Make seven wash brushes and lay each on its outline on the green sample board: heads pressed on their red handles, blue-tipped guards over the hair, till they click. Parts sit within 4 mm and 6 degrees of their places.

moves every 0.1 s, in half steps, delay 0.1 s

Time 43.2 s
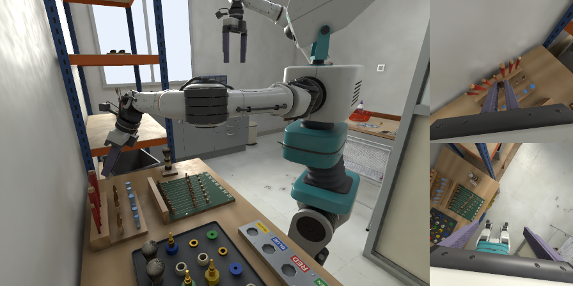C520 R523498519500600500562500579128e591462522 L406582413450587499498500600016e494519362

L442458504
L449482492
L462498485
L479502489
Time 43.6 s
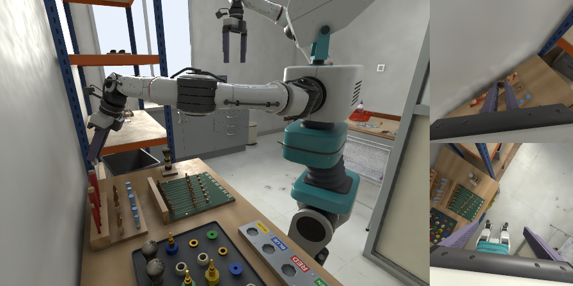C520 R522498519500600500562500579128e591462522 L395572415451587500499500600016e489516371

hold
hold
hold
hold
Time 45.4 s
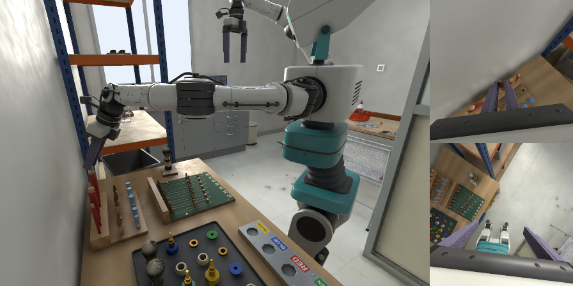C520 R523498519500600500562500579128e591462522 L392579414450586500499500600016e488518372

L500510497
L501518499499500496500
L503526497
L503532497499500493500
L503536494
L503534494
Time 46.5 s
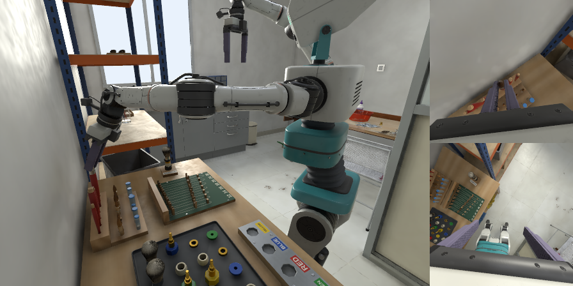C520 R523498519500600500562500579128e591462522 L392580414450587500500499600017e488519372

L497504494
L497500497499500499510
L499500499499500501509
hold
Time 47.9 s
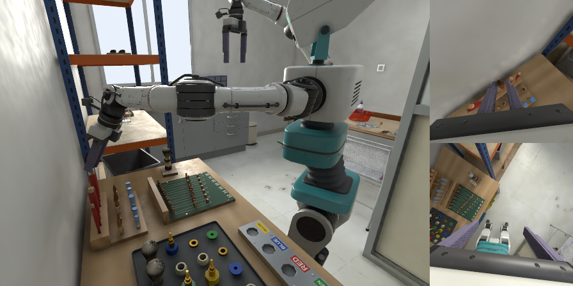C520 R522498519500600500562500579128e591462522 L394580414450587499499500600026e489519371

Re501498499 L569510502500500503500
L573528506499498511500
L570550509499496517500
L559568514499496523500
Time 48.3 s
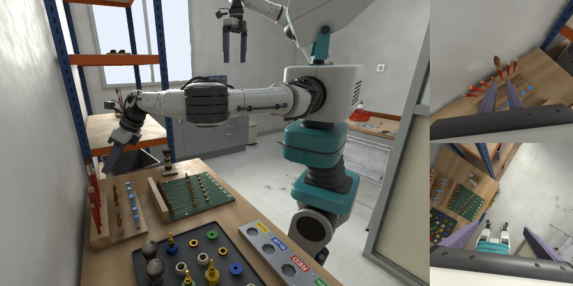C520 R523498519500600500562500579128e591462521 L409584414444583498498501600026e495519361

L546572518499498525500
L536572516500498521500
L526568511501498516500
L514554506502500509500
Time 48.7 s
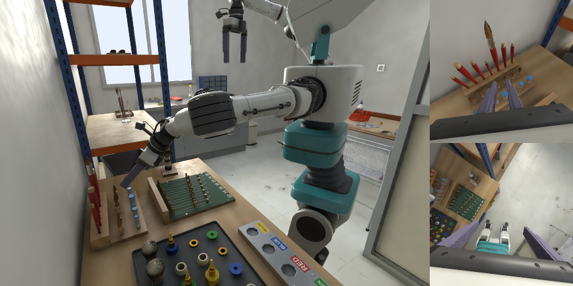C520 R523498519500600500562500579128e591462521 L418600417431573496496501600026e498524357

L506536503
L501518499500500500500
hold
L500500500
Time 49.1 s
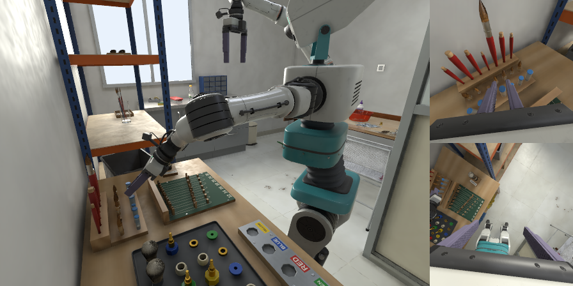C520 R523498519500600500562500579128e591462521 L420607418429571497496500600026e496526359

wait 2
L500510500
L500524500
L499536499
L499542499
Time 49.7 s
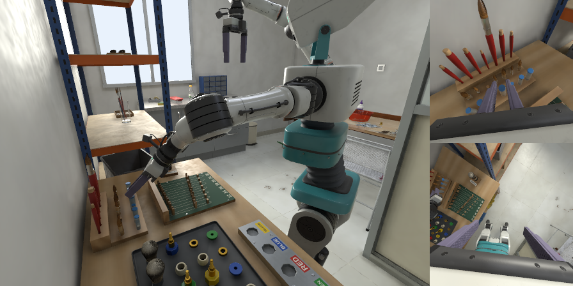C520 R523498519500600500562500579128e591462521 L420609418430571497496500600026e496526360

L500538500
L500528500
L501516501
hold
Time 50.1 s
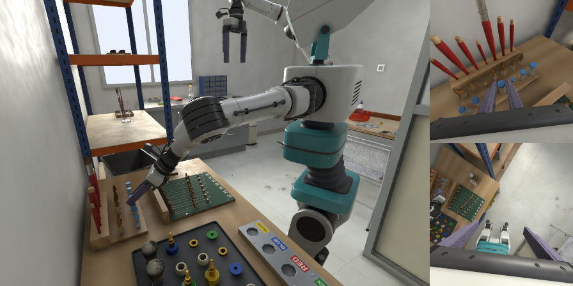C520 R523498519500600500562500579128e591462521 L419617418429571497496500600026e494528363

L500502500
L500500500500500500474
L500500500
L500500500
hold
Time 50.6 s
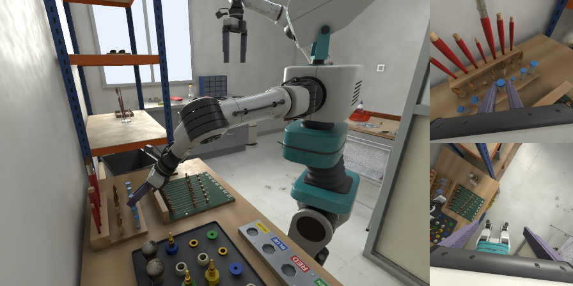C520 R523498519500600500562500579128e591462521 L420618418429571497496500600024e493529363

hold
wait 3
L500482500
L500462500
L500436500
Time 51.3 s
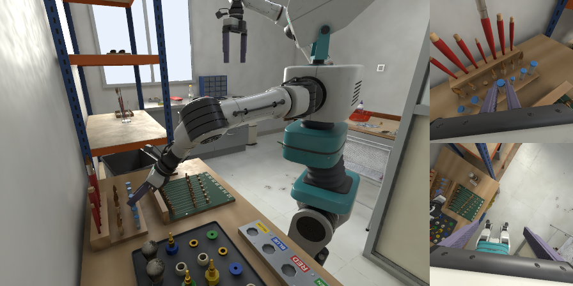C520 R522498519500600500562500579128e591462521 L420616418429571497496500600020e494528362

L497414500
L489402499
L479400500500500503500
L467402503498502504500
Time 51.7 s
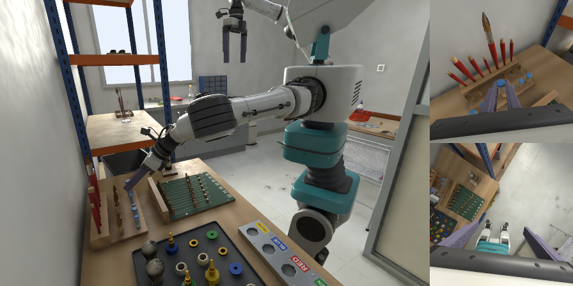C520 R523498519500600500562500579128e591462521 L419599418429571497496500600020e498525357

L460402501498502504500
L456402499501502504500e500482503
Re500500500 L456404499501502504500e495478507
L456408499500502506500
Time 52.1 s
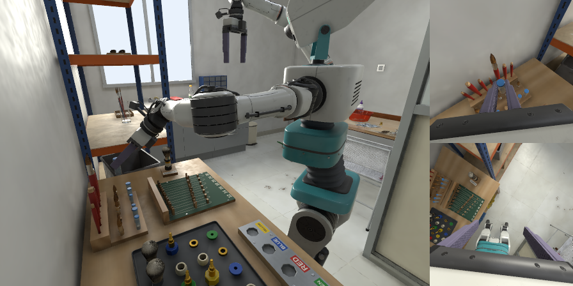C520 R523499519500600500562500579128e591461522 L411577418428569498497500600020e499522356

L455416498
L448436490500502503500
L443456482500502503500
L449480479
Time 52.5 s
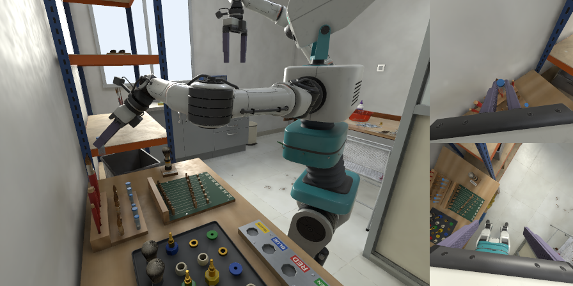C520 R523498519500600500562500579128e591462521 L400559417426567499499500600020e497519359

L463498483
L481502491
L494500497
hold
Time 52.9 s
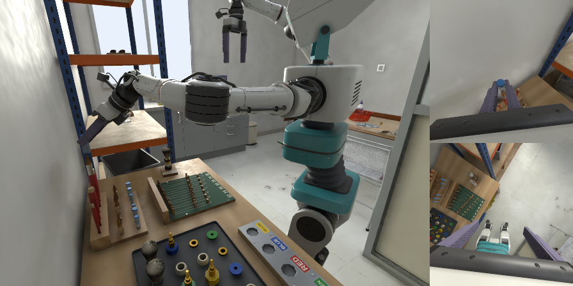C520 R522498519500600500562500579128e591462521 L392557413425567499499500600020e495518361

hold
hold
L499512499
L496524498
L496532498
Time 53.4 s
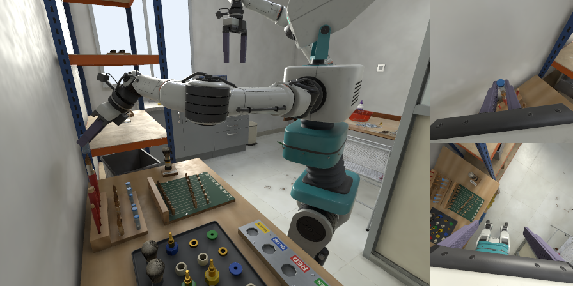C520 R523498519500600500562500579128e591462521 L392558413425567499499500600020e495518361

L499534501501500499500
L500532500
L500524500
L501520499
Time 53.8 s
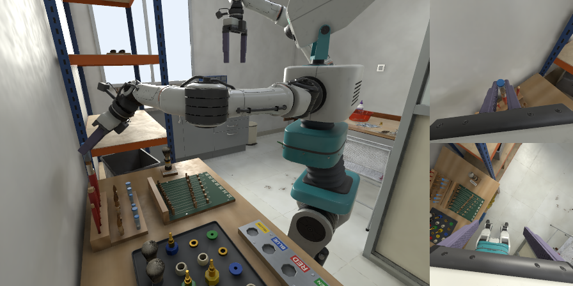C520 R523498519500600500562500579128e591462521 L391565413426567500499499600020e495519361

L500514500
L500512500
L500512500
hold
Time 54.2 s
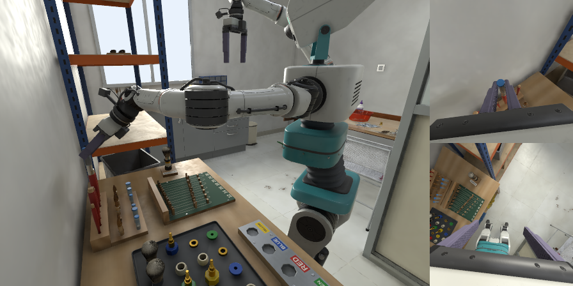C520 R523498519500600500562500579128e591462521 L391569413426567500499499600020e495520361

L500502500
hold
hold
L497506500499500496500
L496512501500500492500
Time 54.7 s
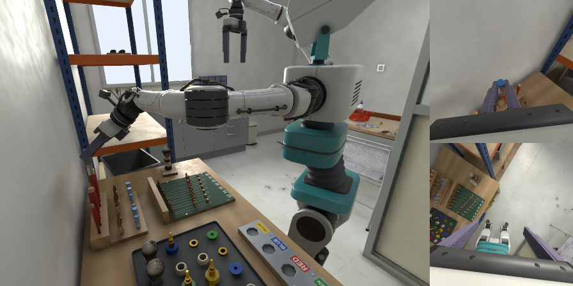C520 R523498519500600500562500579128e591462521 L391570413426567500499500600020e495520361

L496518501500500492500
L497520500500500494500
L497524500500500494500e495492510
L499524499e495494507
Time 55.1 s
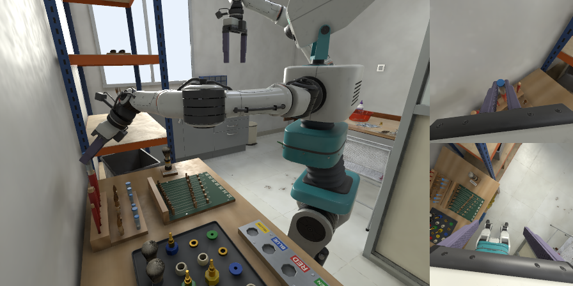C520 R523498519500600500562500579128e591462521 L390573413429571500499499600020e494520363

L500524497499500496500
L502524496
hold
hold
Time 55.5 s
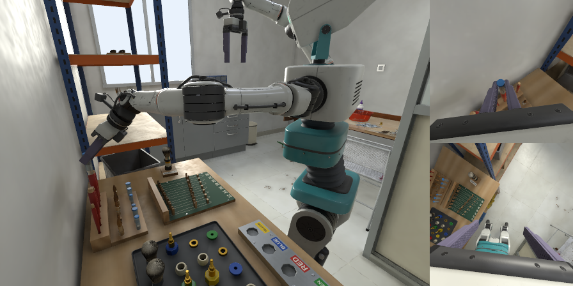C520 R523498519500600500562500579128e591461522 L390573414430571500499499600020e493519364

L502508496500500497500
L502490496499502499500
L499460499500514500500
L501430501500526500500
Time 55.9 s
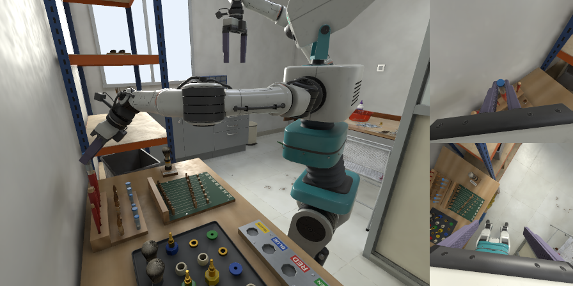C520 R522499519500600500562500579128e591462522 L390572413430571501502500600020e494519363

L504416504500532500500
L505418506500536500500
L516432512500538500500
L530452518499538501500
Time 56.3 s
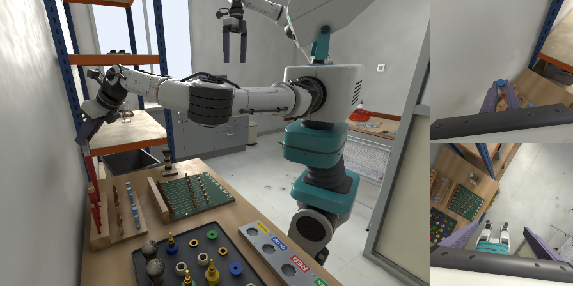C520 R523498519500600500562500579128e591462522 L392554414433572519527499596020e497518359

L539474534496538501500
L542490549489536499500
L537500561482532501500
L532506571477530499500
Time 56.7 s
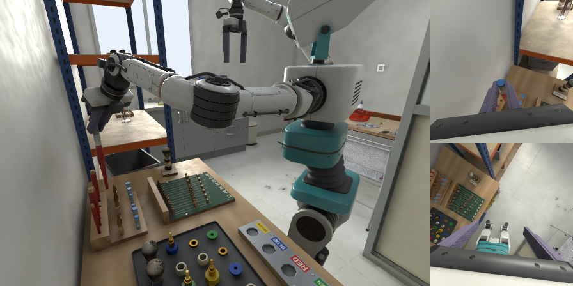C520 R523498519500600500562500579128e591462522 L400549423440573532552505585020e499518356

L530512572475528499500e474472540
L530514572473526500500e475474541
L529514571472526501500e475480544
L531520569470526500500e475478550
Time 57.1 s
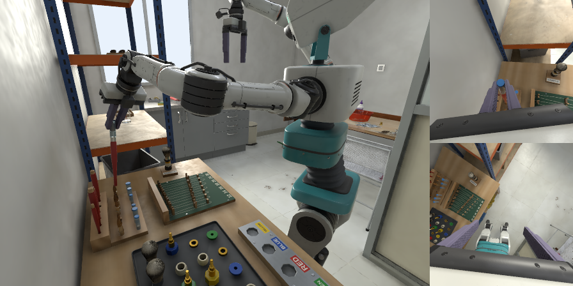C520 R523498519500600500562500579128e591462521 L407552439446579529568520570020e494514364

L533522570472526501500
L536522567473524500500
L538526563473524500500
L539528561472526501500
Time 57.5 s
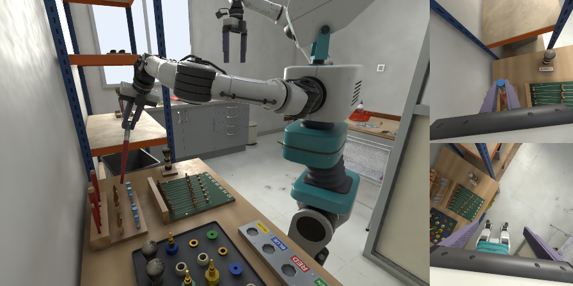C520 R523498519500600500562500579128e591462521 L414556454451585521580534550020e488509375

L541532560472526501500
L544534557472526501500e486484562
L546536553470526500500e490484560
L547536549472524499500e491490562
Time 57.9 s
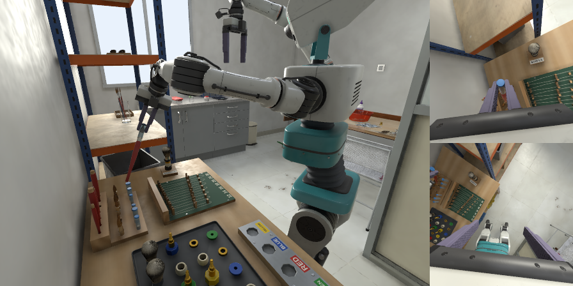C520 R523498519500600500562500579128e591462521 L423564467453588511587543524020e484507388

L547540546473524500500e493496561
L549540542472526501500e496496561
L551540538472526501500
L549542534472526501500
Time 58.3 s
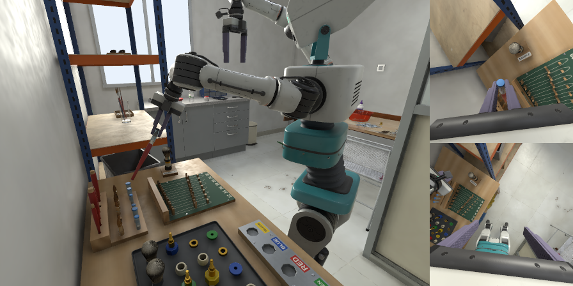C520 R522498519500600500562500579128e591462521 L434572477454589501589546497020e483505402

L549544531472524499500
L551544527472524499500
L553544522472526501500
L552542518472526501500
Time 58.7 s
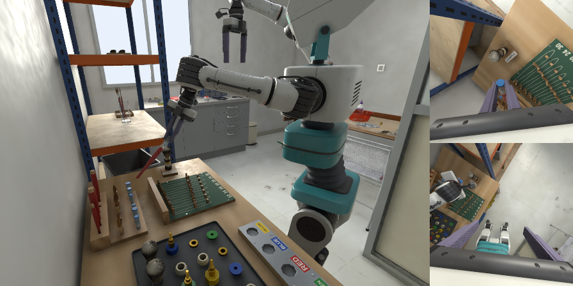C520 R523498519500600500562500579128e591462521 L445582483453588490586542471020e483506415

L552542515472526501500e510506556
L550544511473524500500e511508554
L549544507470524500500e513514553
L550542501470526500500e514516552
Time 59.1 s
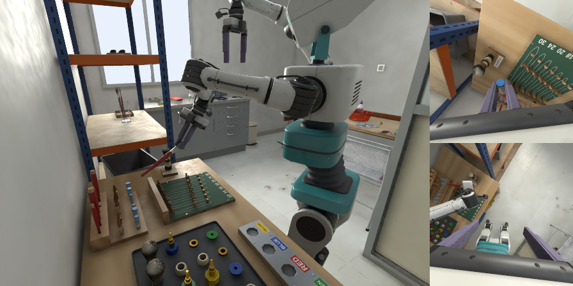C520 R523498519500600500562500579128e591462521 L456592486450584481577534446020e485508427

L548540500472526501500
L547542495473524500500
L547542492472524499500
L546542488470526500500
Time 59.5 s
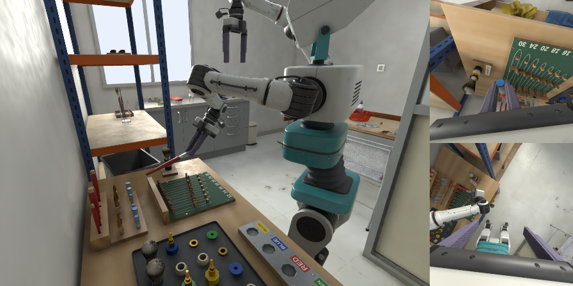C520 R523498519500600500562500579128e591462521 L467601485445579473565520426020e488512438

L543544485472526501500
L542544484474522502500
L533538486480516502500
L523532490487512501500
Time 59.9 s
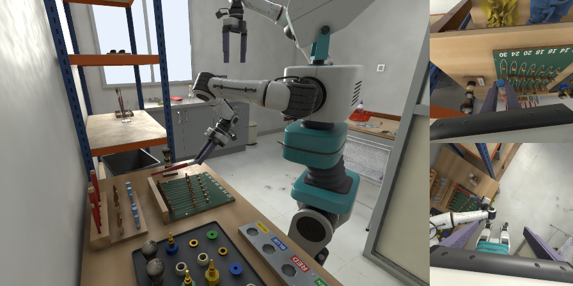C520 R523498519500600500562500579128e591462521 L476611482439572468550504413020e492518446

L512520495493506498500
hold
hold
hold
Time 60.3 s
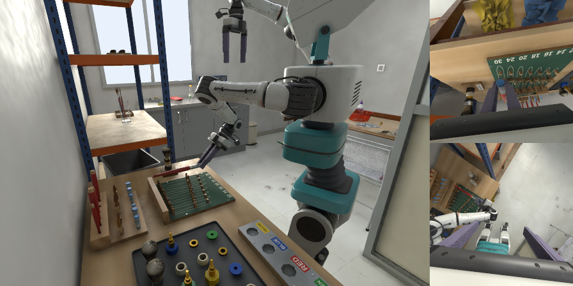C520 R523498519500600500562500579128e591462521 L479614481438571467546500411020e493522449

hold
L501516499
L501530499
L500532500e508516512
L499524501
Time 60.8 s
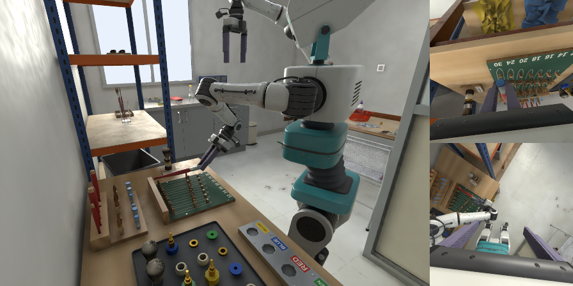C520 R523498519500600500562500579128e591462521 L479617481438571467547500411020e494524450

L500518500
L499514499
L499510499
L499506499
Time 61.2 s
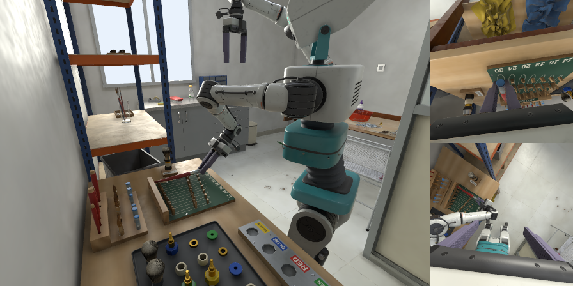C520 R523498519500600500562500579128e591462521 L479622481438571467546500411020e495526451

hold
L499502499
hold
hold
